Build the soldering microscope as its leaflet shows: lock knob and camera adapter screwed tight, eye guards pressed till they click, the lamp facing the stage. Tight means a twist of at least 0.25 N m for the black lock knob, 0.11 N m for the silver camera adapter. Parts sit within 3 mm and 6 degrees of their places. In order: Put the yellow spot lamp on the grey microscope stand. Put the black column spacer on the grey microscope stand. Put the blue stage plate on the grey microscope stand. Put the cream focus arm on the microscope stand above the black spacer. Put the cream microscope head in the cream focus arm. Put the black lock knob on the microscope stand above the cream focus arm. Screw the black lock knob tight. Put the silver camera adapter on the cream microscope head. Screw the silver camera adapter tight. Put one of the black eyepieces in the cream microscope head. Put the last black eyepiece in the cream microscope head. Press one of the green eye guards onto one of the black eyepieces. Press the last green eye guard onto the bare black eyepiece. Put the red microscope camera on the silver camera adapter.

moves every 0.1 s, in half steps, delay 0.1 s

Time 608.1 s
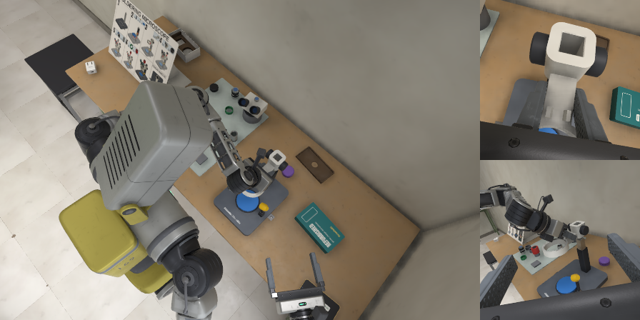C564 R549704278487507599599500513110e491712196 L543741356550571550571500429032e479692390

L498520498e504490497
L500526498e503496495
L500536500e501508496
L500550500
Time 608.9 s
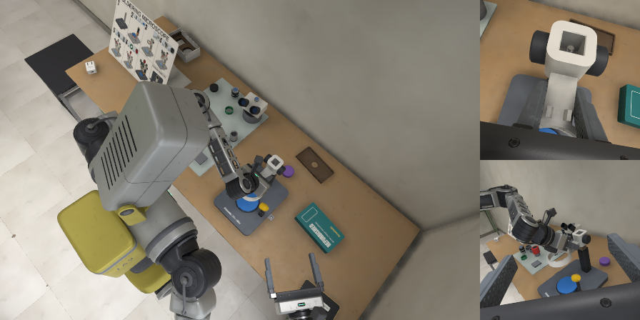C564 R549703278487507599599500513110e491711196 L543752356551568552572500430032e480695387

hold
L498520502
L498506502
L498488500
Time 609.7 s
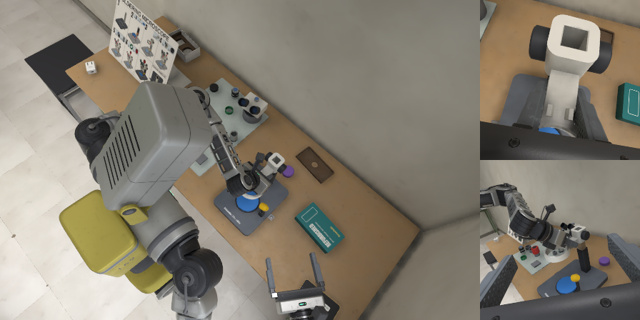C564 R549704278487507599599500513110e491712196 L543745356550571550571500429032e479691389

L500458500
L500462500
L500470500
L500482498
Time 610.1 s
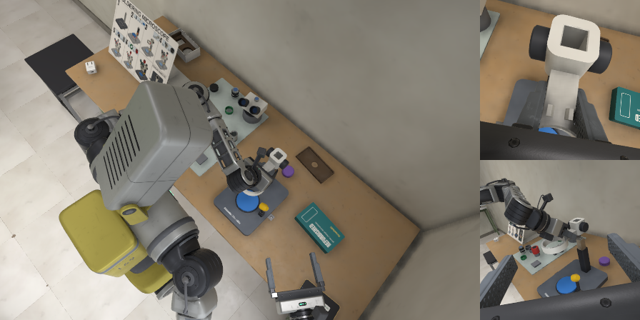C564 R549704278487507599599500513110e491711196 L543738356550571550571500429032e479688390

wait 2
L498498500
L498500500
L500506500
L500514500
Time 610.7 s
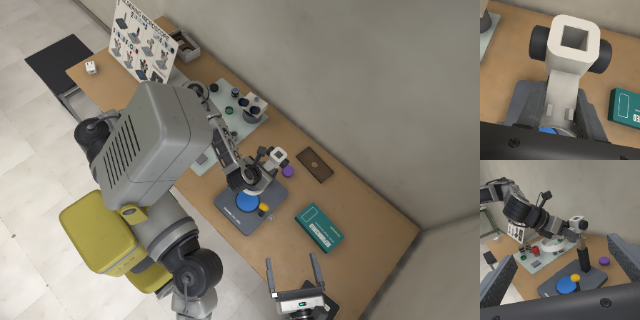C564 R549704278487507599599500513110e491712196 L543737356550571550571500429032e479687390

L500518500
L500518500
L500516498
L498514498
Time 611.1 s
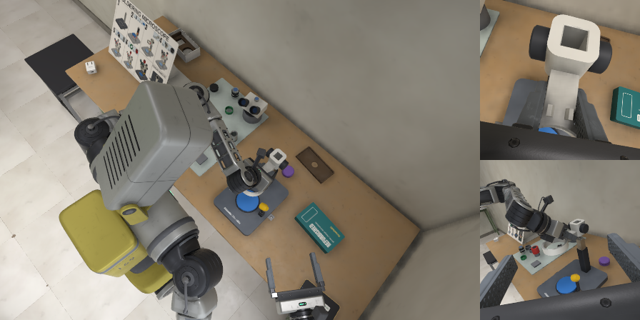C564 R549704278487507599599500513110e491712196 L543742356550571550571500430032e479690390

L498512498
L500510500
L500512500
L500512500
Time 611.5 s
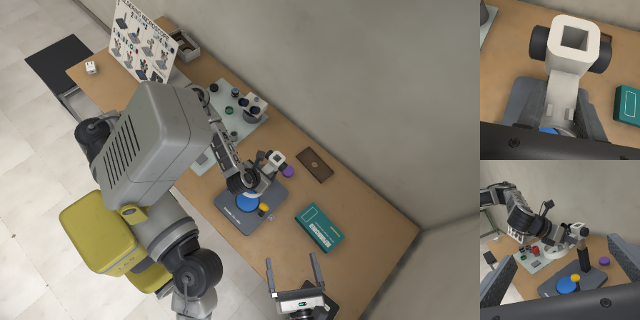C564 R549704278487507599599500513110e491712196 L543745356550571550571500429032e479692389

L500512498
L500510498
L498506500
hold
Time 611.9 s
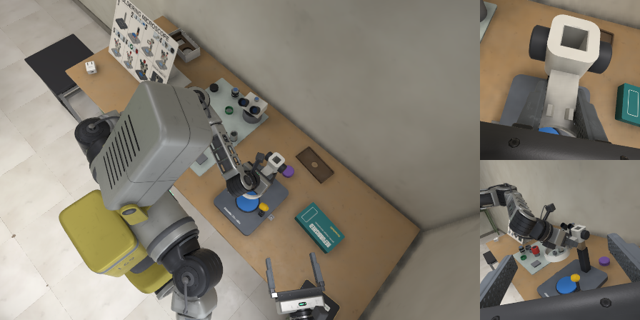C564 R549704278487507599599500513110e491712196 L543748356550570550571500429032e479693389

hold
hold
L500510500
L500526500
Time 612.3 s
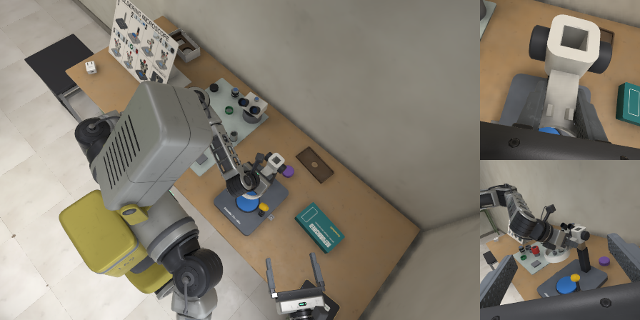C564 R549704278487507599599500513110e491712196 L543748356550571550571500429032e479693389

L500538502
L500540502
L500532502
L500522502e501506496
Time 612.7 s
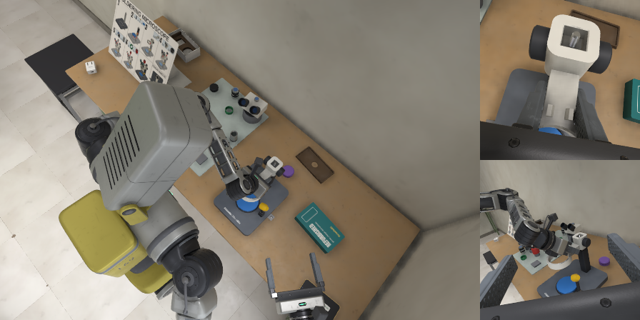C564 R549704278487507599599500513110e491712196 L543756356550570550571500429032e479697388

Le502500498
L500502502
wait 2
L500504502500500500518
hold
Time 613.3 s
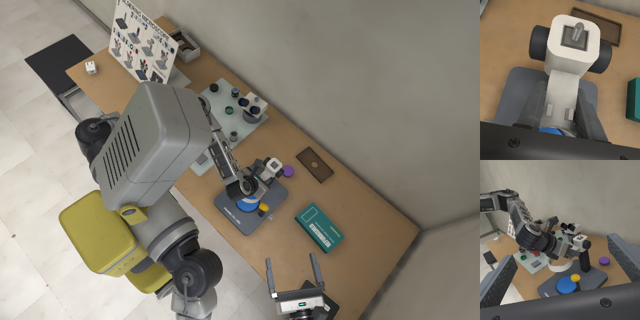C564 R549704278487507599599500513110e491712196 L543758356550570551571500430032e479698387

hold
hold
hold
hold
L495480495
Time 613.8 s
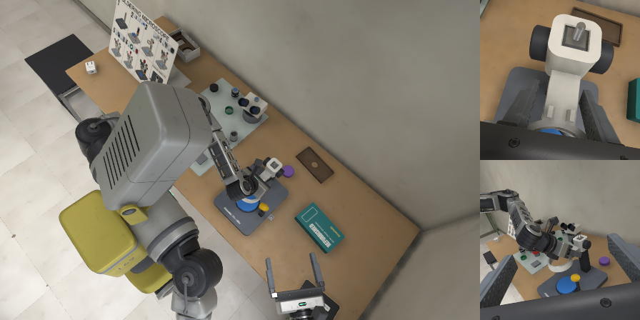C564 R549704278487507599599500513110e491712196 L543759356550570551571500430050e479698387

L491458493
L490438499
L488426514
L488424544498498502500
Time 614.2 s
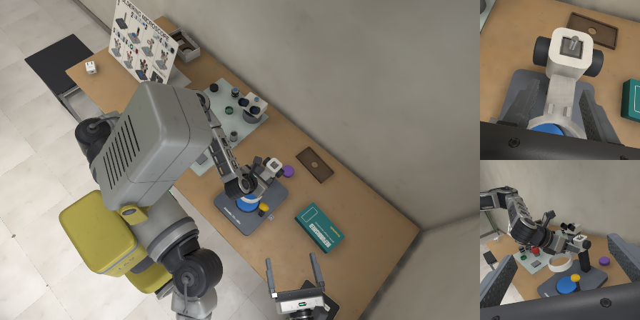C564 R549704278487507599599500513110e491712196 L541750356550570550571500429050e479694389

L492430570498496502500
L493444588498496502500
L494462594498496502540e448464556
L493490600496496503540
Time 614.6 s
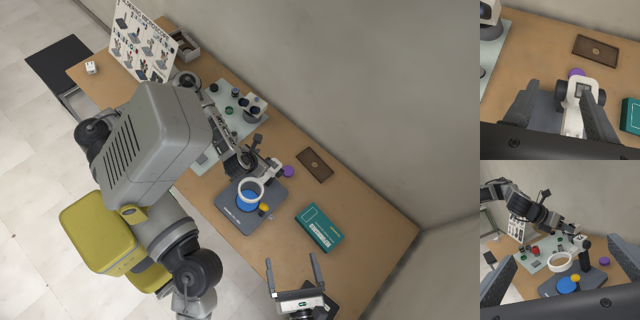C564 R549704278487507599599500513110e491711196 L539734372548572550572500431050e468683403

L493514604496496503540
L492526606496496503520
L491526604498496502500
L491528604498496502500
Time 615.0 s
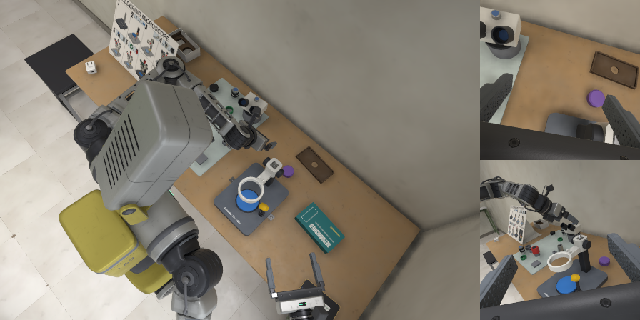C564 R549704278487507599599500513110e491711196 L537737395545574550575500433110e456684412

L491528604496498503500
L491526604496496503500
L491526604496496503500e466500515
L493528604498496502500
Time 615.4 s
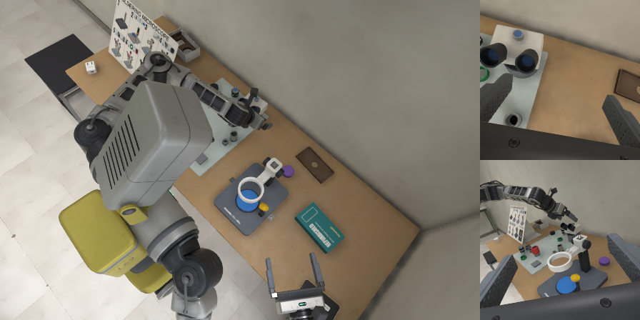C564 R549704278487507599599500513110e491711196 L536743415542576549576500435110e448686416

L493528602498496502500
L492536594496496503500
L495540586
L498542555
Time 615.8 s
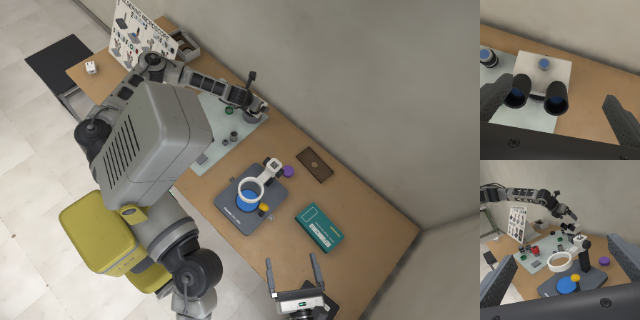C564 R549704278487507599599500513110e491711196 L534751440539578548578500438110e443689418

L500536524500500500500
L501522506
hold
hold
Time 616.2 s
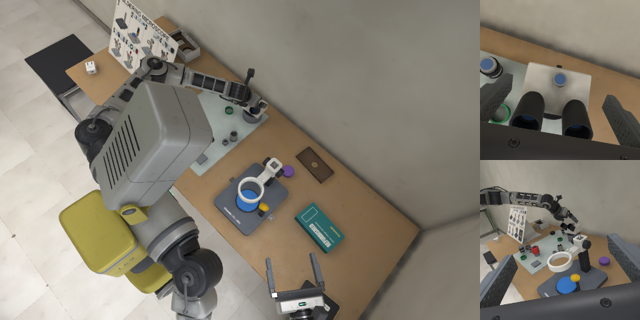C564 R549704278487507599599500513110e491711196 L534757446539579548578500438110e444692417

hold
L500520502500498502500
L503538504
L505550503
